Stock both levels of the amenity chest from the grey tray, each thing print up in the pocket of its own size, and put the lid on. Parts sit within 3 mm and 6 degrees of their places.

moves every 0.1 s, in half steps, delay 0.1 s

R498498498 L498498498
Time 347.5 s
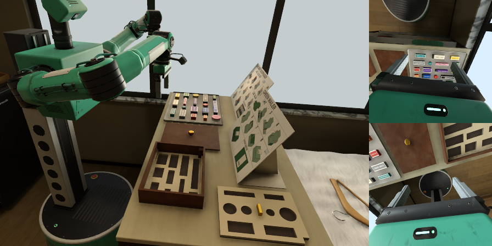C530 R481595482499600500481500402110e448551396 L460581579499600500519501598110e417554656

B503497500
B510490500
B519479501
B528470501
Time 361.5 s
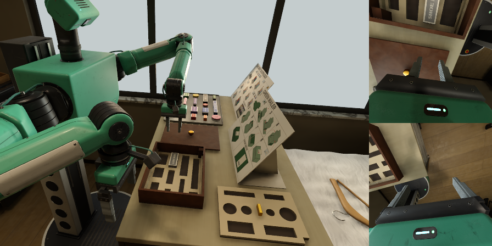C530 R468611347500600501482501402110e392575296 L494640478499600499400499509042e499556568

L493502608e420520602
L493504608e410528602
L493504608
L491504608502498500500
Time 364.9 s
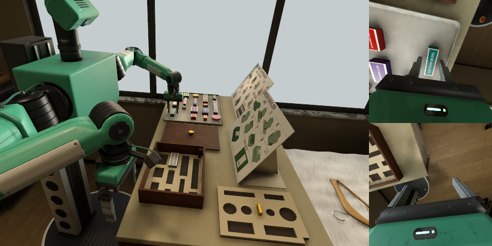C530 R468611347500600500482500402110e392575296 L490657560500600500400500508042e419588619

hold
L498500500
hold
hold
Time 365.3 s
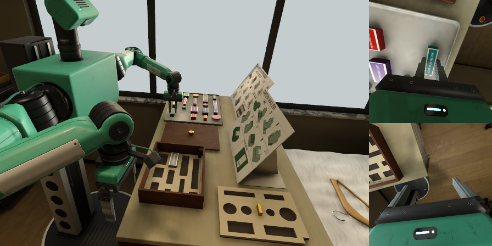C530 R468611347500600500482500402110e392575296 L489657560500600500400500508022e419588619

L498500500500500500494
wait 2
L498474500
L500448494
L507432466
L514432434
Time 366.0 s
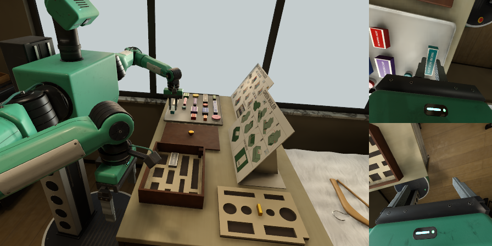C530 R468611347500600500482500402110e392575296 L490648557500600500400500508022e421587619

L522448407
L521468395
L519482390
L519488390e631440455
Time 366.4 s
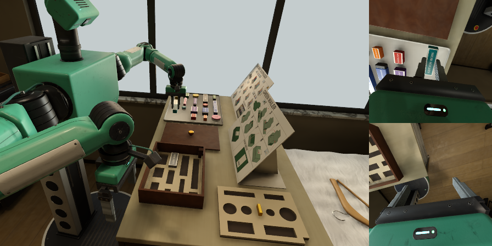C530 R468611347500600500482500402110e393575296 L495641536499600501400499508022e446577614

L517490388e631440441
L515492388e628448425
L513494386e622454415
L511494388e612458407
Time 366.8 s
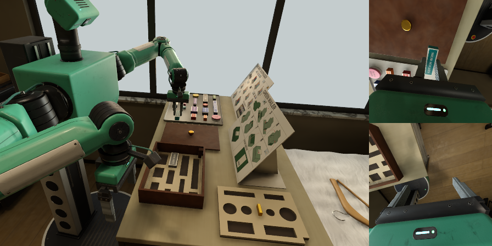C530 R468611347500600500482500402110e392575296 L499639511499600501400499508022e474565599

L507494388500502498500
L505492386
L503494386
L503494386e573478390
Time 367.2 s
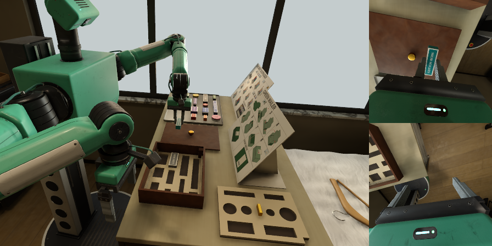C530 R468611347500600500482500402110e392575296 L500638487500600501400500509022e495559576

L499494388e563480384
L497492388e553484385
L493494388
L491494388
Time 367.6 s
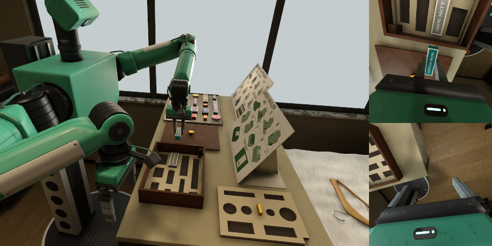C530 R468611347500600500482500402110e392575296 L499637462499600501400499509022e507555551

L489494388
L487494388498500498500
L485496390e513496384
L481498392
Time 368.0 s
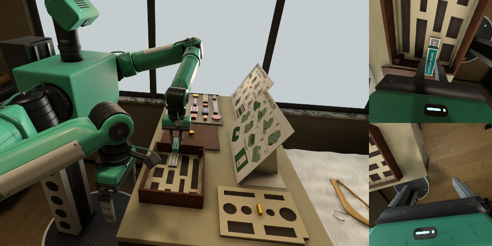C530 R468611347500600500482500402110e392575296 L497637437500600501400500509022e512555525

L482502404
L484506420
L489510444
L491514468
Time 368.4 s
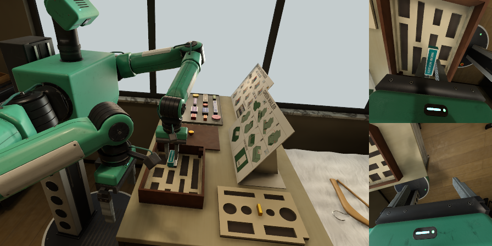C530 R468611347500600501482501402110e392575296 L494638419500600501400500509022e512557507

L496510488
hold
hold
hold
hold
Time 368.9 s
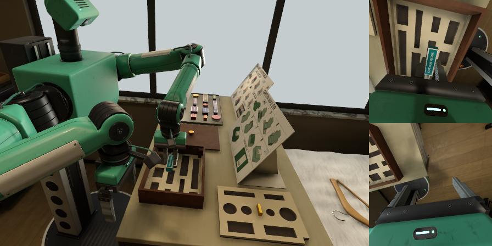C530 R468611347500600501482501402110e392575296 L493640417500600500400500509022e512558505

hold
L498498504
L498498506
hold
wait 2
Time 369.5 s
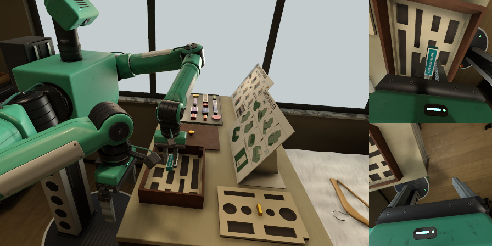C530 R468611347500600501482501402110e392575296 L493640418500600500400500509022e512558506

L500524502
L500550502498500502500
L500562502
L500560502
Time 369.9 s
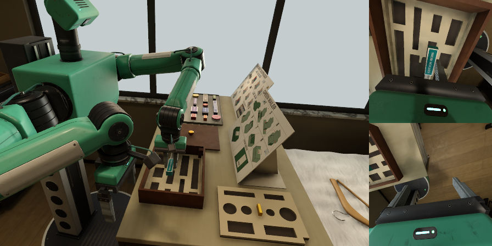C530 R468611347500600501482501402110e392575296 L493648418499600500400499509022e513563505

L498546502500500500500
L498530502
L498518502
L498514502
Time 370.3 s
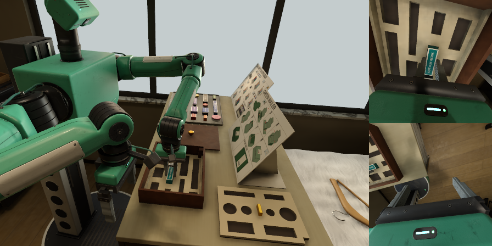C530 R468611347500600501482501402110e392575296 L493656418499600500400499509022e513568504

hold
hold
hold
L500498502500500500510
L500498502500500500505
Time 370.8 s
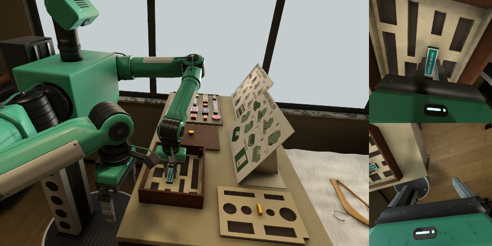C530 R468611347500600501482501402110e392575296 L493657418499600500400499509022e513569503

hold
hold
hold
hold
L498474502
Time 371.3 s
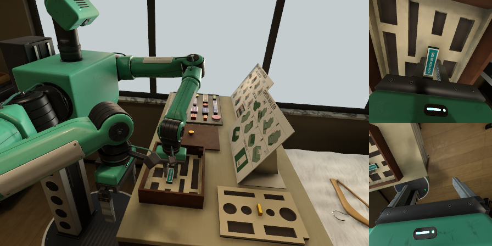C530 R468611347500600501482501402110e392575296 L494657418499600500400499509027e513569503

L498446504e496464506
L500424518
L505418538
L514440570
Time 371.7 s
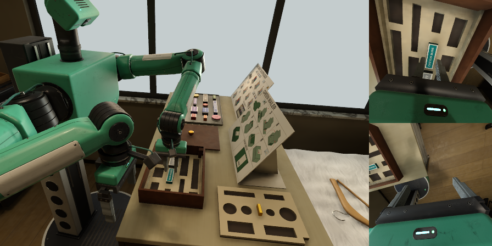C530 R468611347500600501482501402110e392575296 L494645420499600500400499509027e513560509

L522468597
L527490609
L527496609500500500521
L525500609e485498608
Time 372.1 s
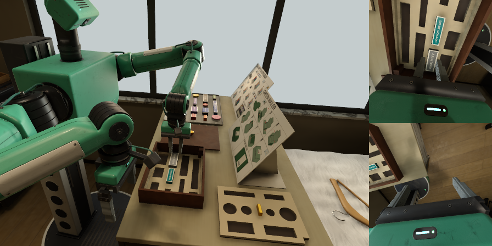C530 R468611347500600501482501402110e392575296 L499639440499600499400499509031e512557532

L523500609e477496607
L525502609
L525502611
L525502611
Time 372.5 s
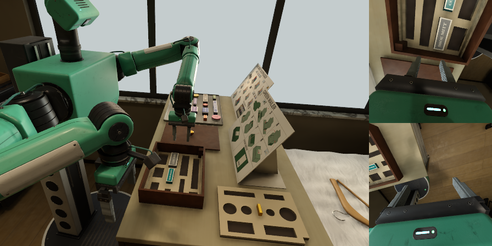C530 R468611347500600501482501402110e392575296 L505640463499600499400499509048e506558556

L525500609e452508601
L525500609e446508597
L525502607e442512591
L525502609e436516590
